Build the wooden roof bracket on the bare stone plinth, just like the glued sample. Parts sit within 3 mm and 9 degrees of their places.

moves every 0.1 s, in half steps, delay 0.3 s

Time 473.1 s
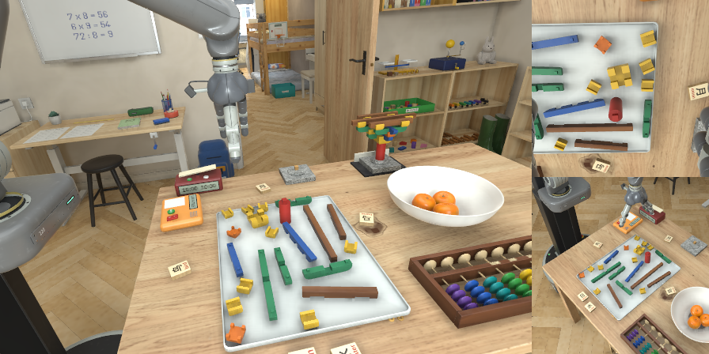C527 R472565440500600500489500599152t500408676i530590678m500590678r470590678e392460394

hold
Ri500503499r500503499
Ri500513494r500513494
Ri500520490r500520490
Ri500528482r500528482
Ri500522485r500522485
Ri500515489r500515489
Ri500508494r500508494
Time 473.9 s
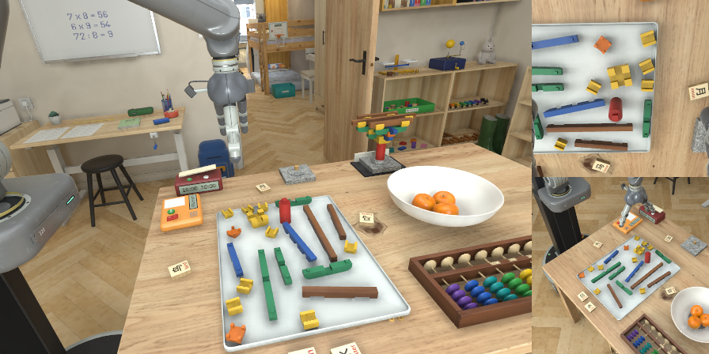C527 R472565440500600500489500599152t500408676i530605672m500590678r470605672e392460394

hold
Rt500501500m500499500
Rt500509500m500491500
R500498500t500512500m500488500
Rt500511500m500489500
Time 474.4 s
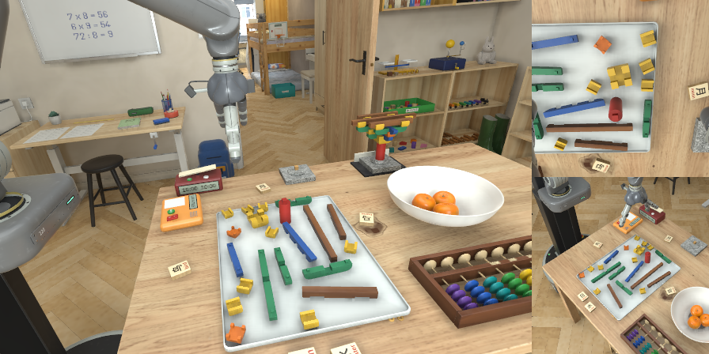C527 R472565440500600500489500599152t500407676i530624658m500590678r470624658e392460394

Rt500509499m500490499
Rt500508499m500489499
Rt500507500m500489500
Rt500507500m500488500
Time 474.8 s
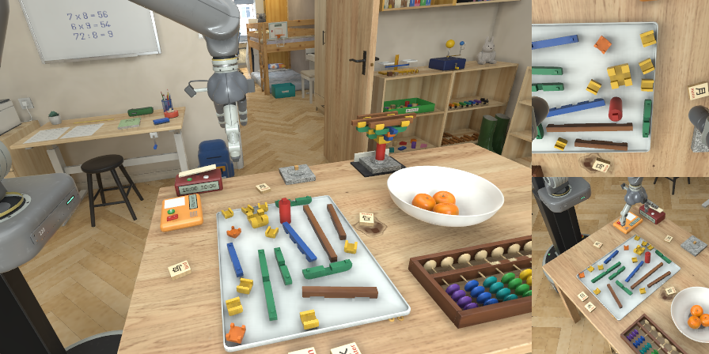C527 R472565440500600500489500599135t500419676i530623658m500577679r470623658e392460394

Rt500507500m500488500
Rt500508500m500488500 B500500501
Rt500508500m500488500 B503500509
Rt500508499m500488499 B509500524
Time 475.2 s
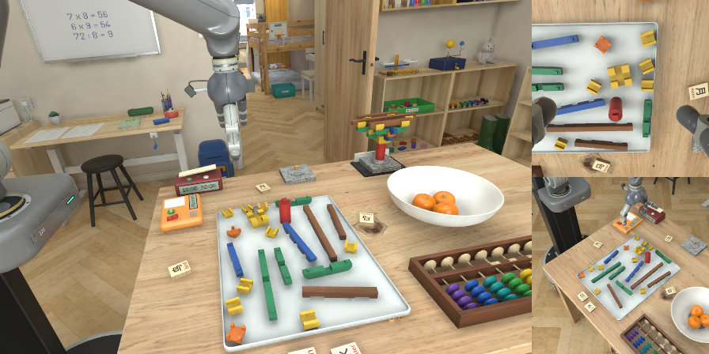C527 R472565440500600500489500599113t500427676i530623658m500564678r470623658e392460394

Rt500509499m500488494 B515501541
R500502504t500509500m500488489 B519501554
R497500504t500510500m500487484 B522501560
Rt500510500m500489487 B524501564
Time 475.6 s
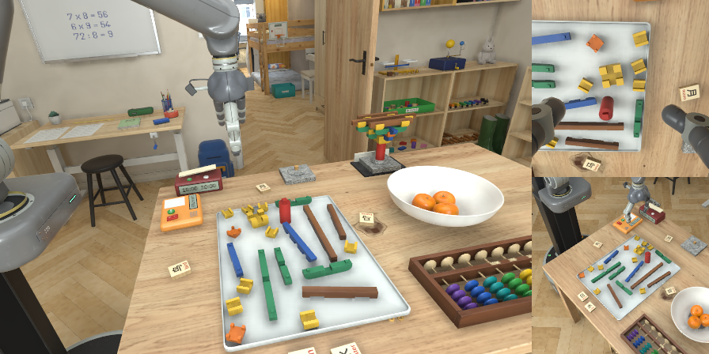C527 R471565447500600500484500599090t500436676i530623658m500549677r470623658e393460396

Rt500510499m500489492 B523501563
Rt500512493m500490498 B520501555
Rt500512488m500495500 B515501543
Rt500513484m500495500 B510500528
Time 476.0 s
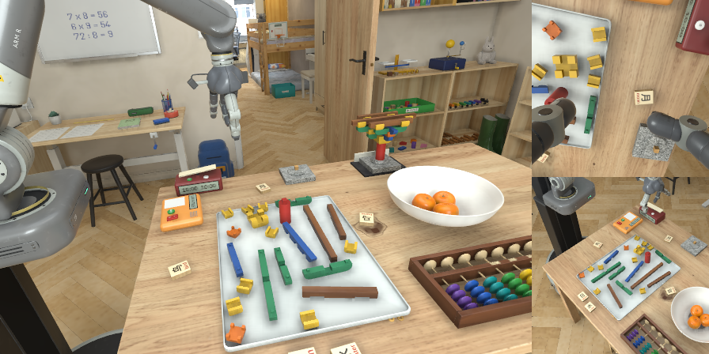C527 R465565474500600500466500594063t500446676i530623658m500533661r470623658e399460408

R501498497t500512487m500495500 B504500511
R503500496t500509493
Rt500507497
Rt500505500
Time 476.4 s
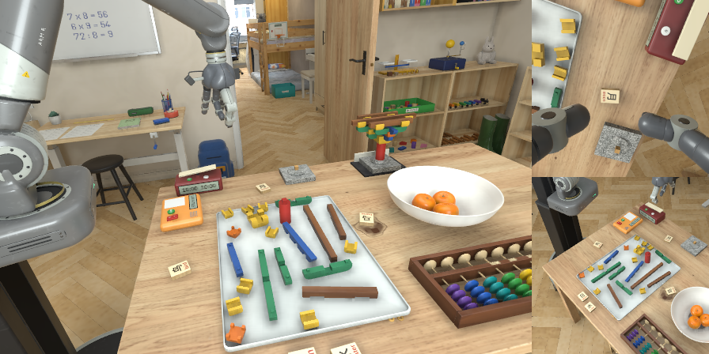C527 R459565489500600500455500590040t500462663i530623658m500525660r470623658e401460417

Rt500505501
R500498500t500502500m500499499
Rt500503499i500500499m500496498r500500499
Rt500503500i500501499m500500499r500501499
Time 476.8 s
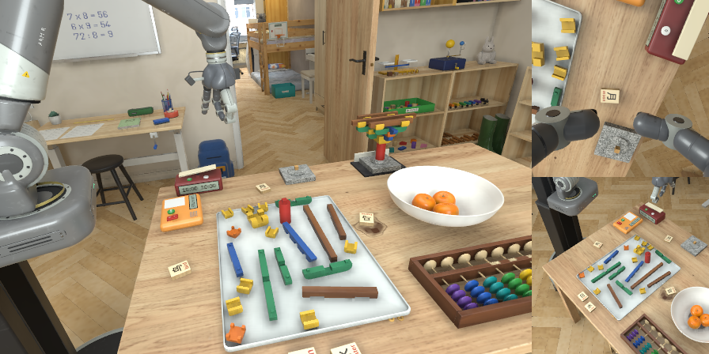C527 R460565489500600500456500590028t500470657i530623658m500522660r470623658e401460417

Rt500502500m500498500
Rt500504499i500500499m500495499r500500499
R500496500t500502500i500504496m500502501r500504496
R504480503
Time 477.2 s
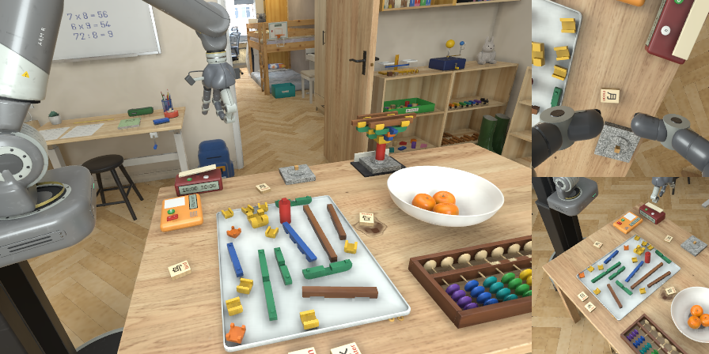C527 R460565489500600500456500590023t500474658i530621660m500520659r470621660e401460417

R514462506500502500500i500505496r500505496
R543462520502504499500i500505496r500505496
R572476536502506499500i500505496r500505496
R588514546502508499500i500502498r500502498
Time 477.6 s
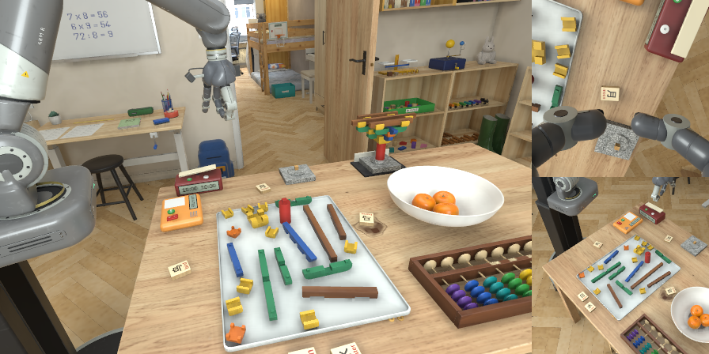C527 R460561489500600500456500590021t500476657i530620661m500520660r470620661e401460417

R593552548504510498500
R587576544504512495500
R582588542506512494500
R576594541506510494500
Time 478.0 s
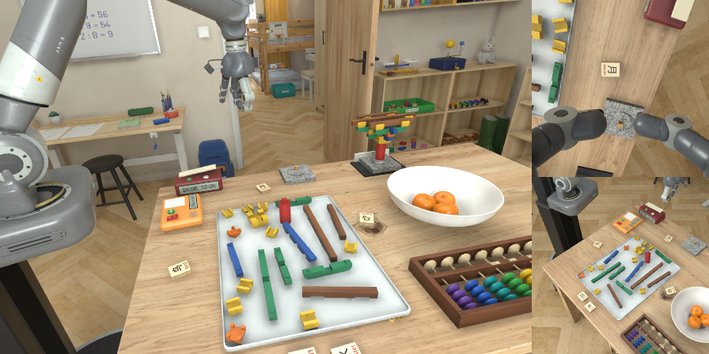C527 R476560497501600501461499592022t500476658i530624657m500522660r470624657e410466423

R574598537507512496500
R572600536507512496500
R572598536508510494500
R566594535506508494500
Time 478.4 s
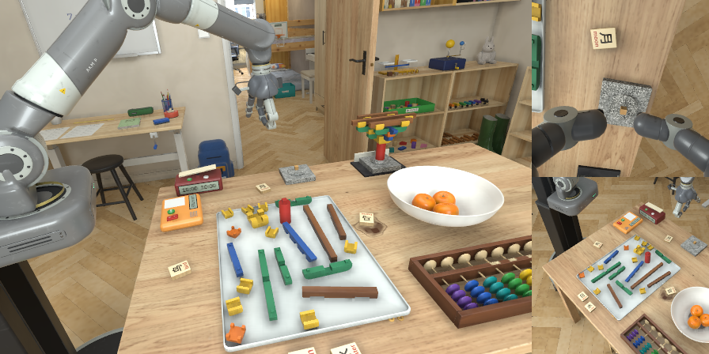C527 R494579507503600504469497595022t500476658i530625657m500522660r470625657e425482434

R560590531505508497500
R547580525505506497500
R536566517504504495500
R522548511
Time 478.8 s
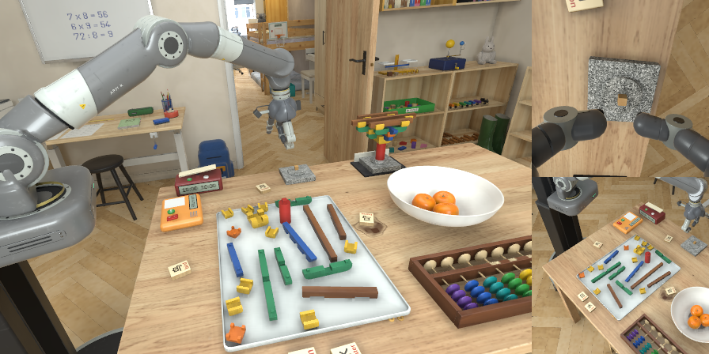C527 R510600514505600507477494597022t500476658i530625657m500522660r470625657e436503443

R513534507
R506518503
hold
hold
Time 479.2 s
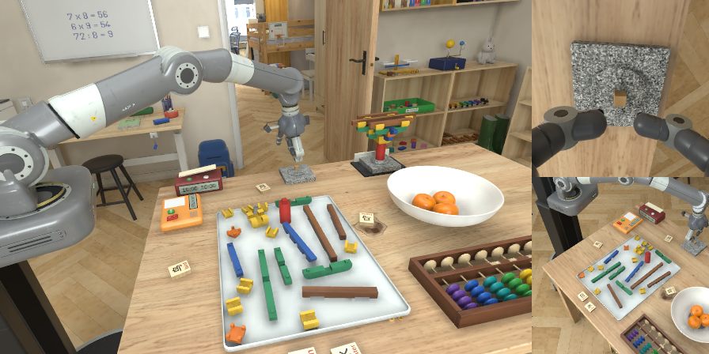C527 R516614518506599509479493598022t500476658i530625657m500522660r470625657e441520447

hold
R501516502502502495500
R505530504503504489500
R503536505502502487500
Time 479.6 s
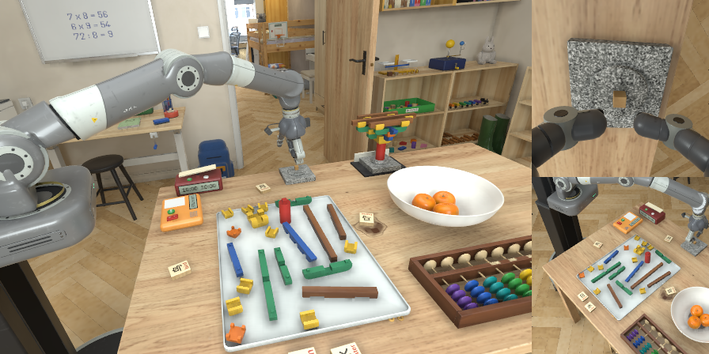C527 R517615518507599509479493597022t500476658i530625657m500522660r470625657e441521448

R502534504503502489500
R501530502
R500522500
R500512500
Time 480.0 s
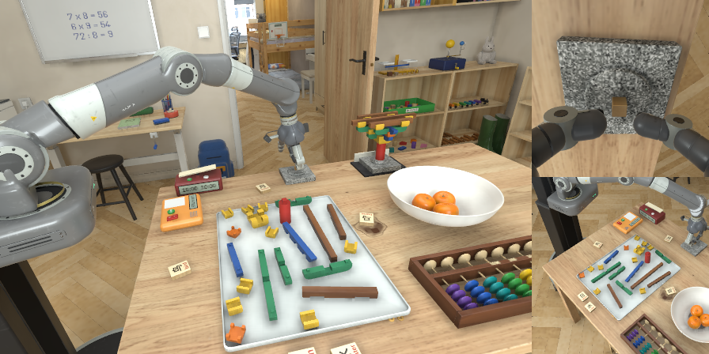C527 R518622519514598510480493598022t500476658i530625657m500522660r470625657e440520448

hold
hold
hold
Rt500504501m500496500
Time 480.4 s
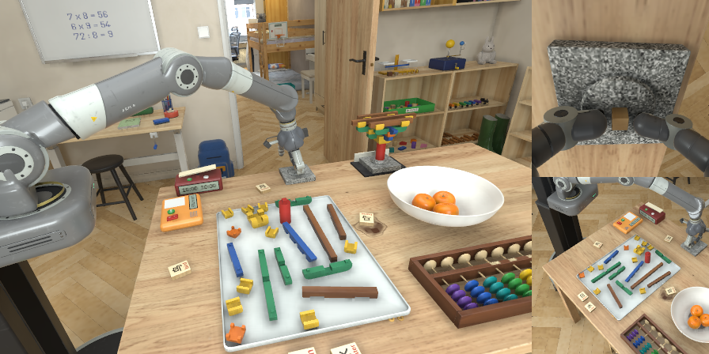C527 R518625519516598511481492598022t500476657i530625657m500522660r470625657e441521448

Rm500495500
Rt500504500
Rt500504500m500495500
Rm500495500
Rt500503500m500495500
R500502500t500499500m500499499
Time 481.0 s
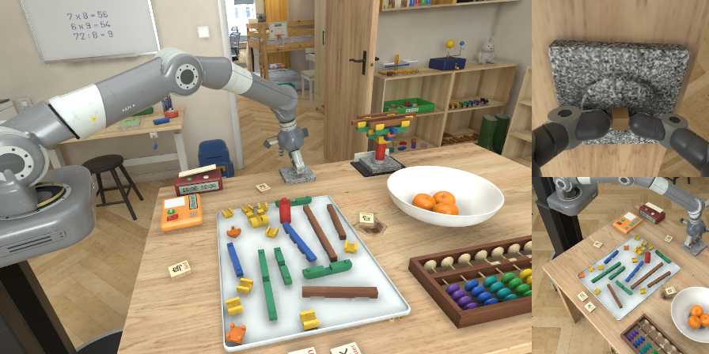C527 R518625519516598511481492598015t500479658i530625657m500518660r470625657e441521448

Rt500503497i500496503m500492495r500496503
Rt500509495i500493506m500484490r500493506
Rt500512493i500493506m500479487r500493506
Ri500492506r500492506
Rt500513494i500492506m500479488r500492506
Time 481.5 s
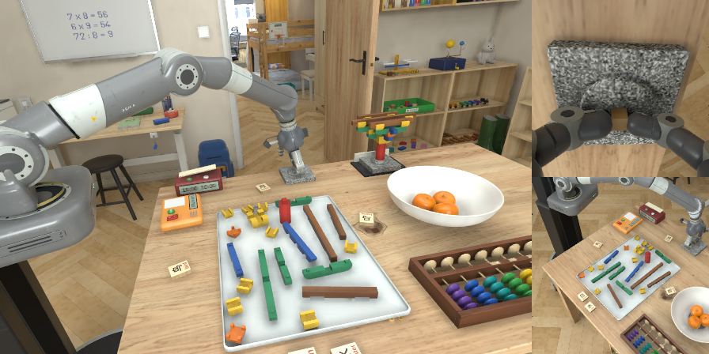C527 R518625519516598511481492598011t500481657i530624658m500515660r470624658e441521448

Ri500492506r500492506
Ri500492505r500492505
Ri500492505r500492505
R500498500i500492505r500492505
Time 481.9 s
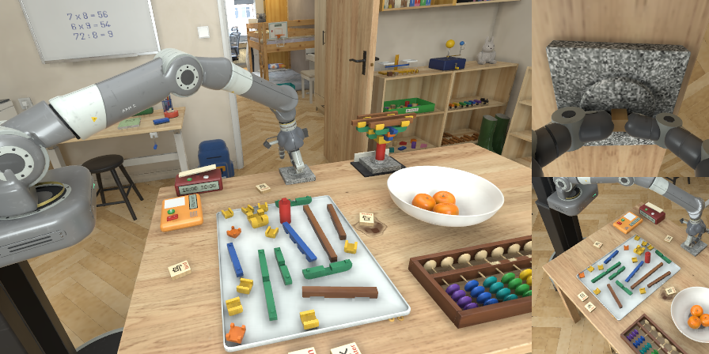C527 R518626519516598511481492598008t500482656i530615665m500513659r470615665e441521448

R500486500i500492505r500492505
R500470500i500492504r500492504
R501446497i500495502r500496502
R499428489i500497501m500479486r500497501
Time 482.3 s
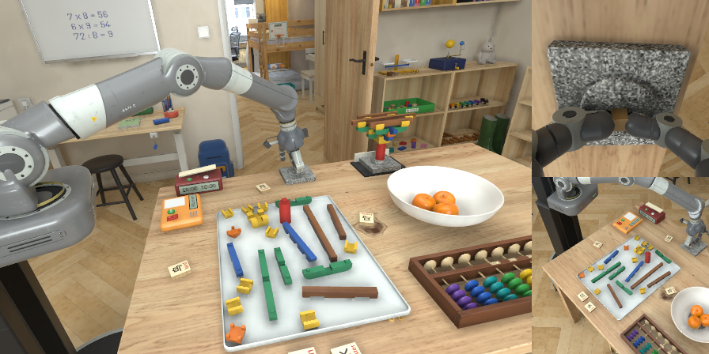C527 R518625519516598511481492598008t500483657i530605671m500514659r470605671e441521448

R492434459i500497501r500497501
R485458426500498500500
R482486407
R480506408
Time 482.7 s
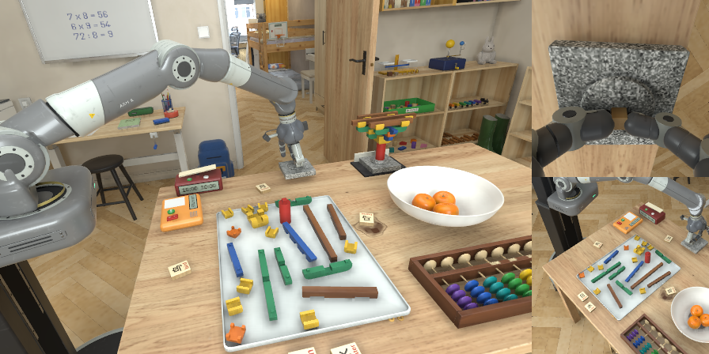C527 R518617518516598511481492598008t500482658i530598675m500513660r470598675e439514446

R483522425
R489532445
R493540470
R499538489
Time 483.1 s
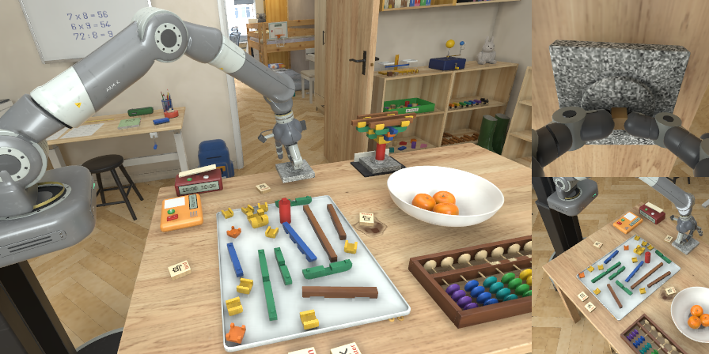C527 R514614500516598512480492598008t500482658i530595676m500513660r470595676e438498435

R499528498
R497514499
R499504498
R500504500t500510494m500484490r500499500
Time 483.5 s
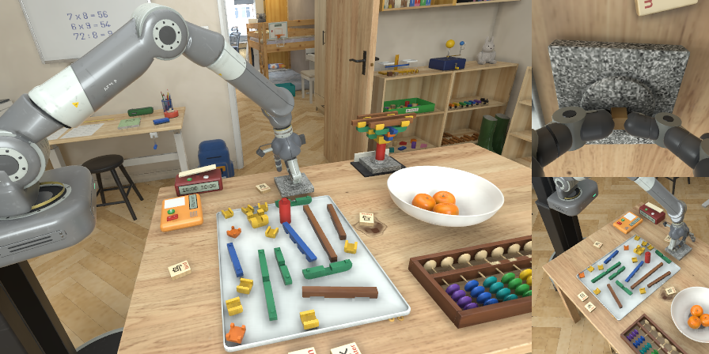C527 R513623492516598512480492598008t500482658i530595676m500513660r470595676e440498432

Rt500503498m500494497r500499500
R500502500500498500500t500499500m500500501r500501500
Rt500498500m500502500r500501500
R499502498t500497500m500503500
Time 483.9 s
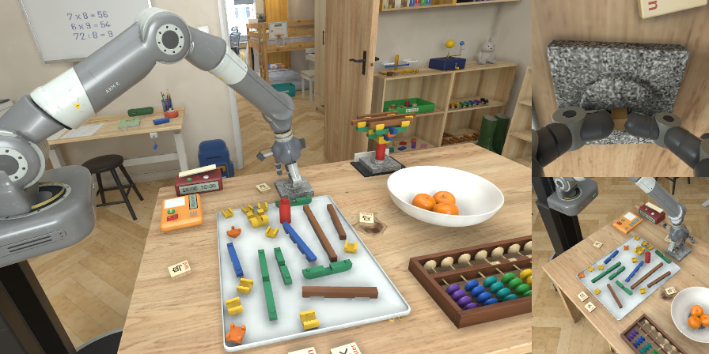C527 R513625492516598511480492598008t500482657i530595676m500513660r470595676e441500432

Rt500496500m500504499
Rt500492501i500514493m500508499r500514492
Ri500517491m500506499r500517491
Rt500493501i500517490m500504500r500517490
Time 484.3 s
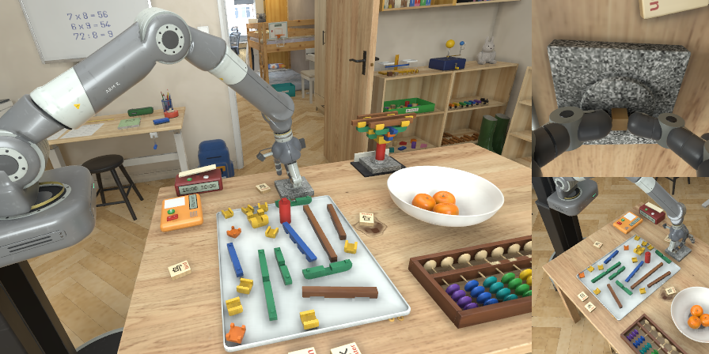C527 R513625492516598511479492597013t500480657i530595676m500516661r470596676e441500432

Ri500515489m500501500r500516489
R500498500t500496501i500513490r500512491
R500482500t500497502i500510492r500510492
R500464500t500499501i500506495
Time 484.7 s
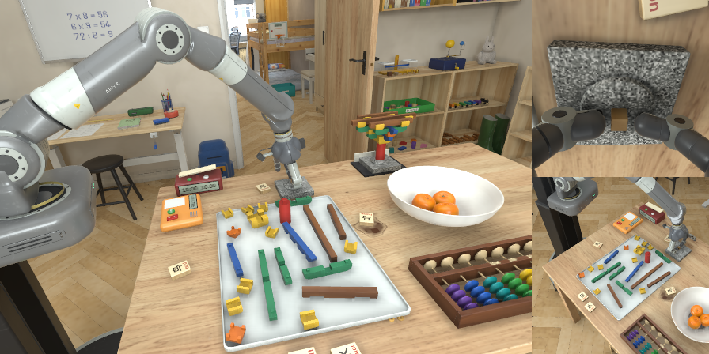C527 R512625492516598511479492597025t500474657i530612667m500522660r470613667e441500432

R500458500t500503500
R500466500
R500482500t500504500
hold
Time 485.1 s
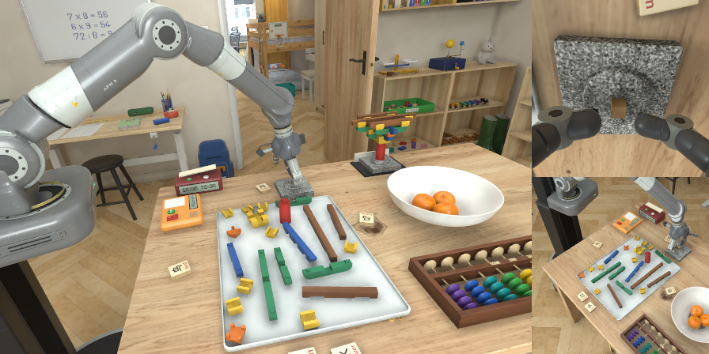C527 R513620492516598512479492597028t500471658i530624658m500522660r470624658e440497432

hold
hold
Rt500498503m500502503
Rt500484513m500516513
Rt500459521m500541520
